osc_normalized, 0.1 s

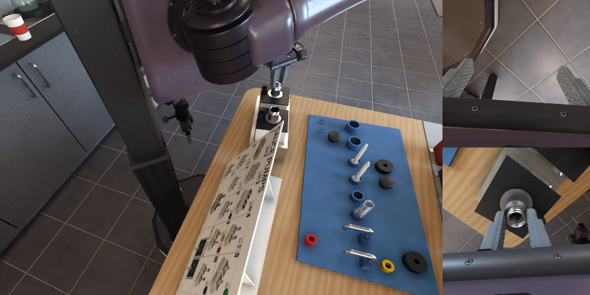R 370 45 972, 0 0 -100, -99 -12 0, 27. L 60 331 543, 0 0 -100, 0 100 0, 110. Base. Camera -48 -532 1478, 20 59 -78, 93 -36 -3

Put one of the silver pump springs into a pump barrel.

[0.000, 0.000, 0.000, 0.000, 0.000, 0.000, 0.24, 0.000, 0.000, 0.000, 0.000, 0.000, 0.000, -1.00, 0.000, 0.000, 0.000]
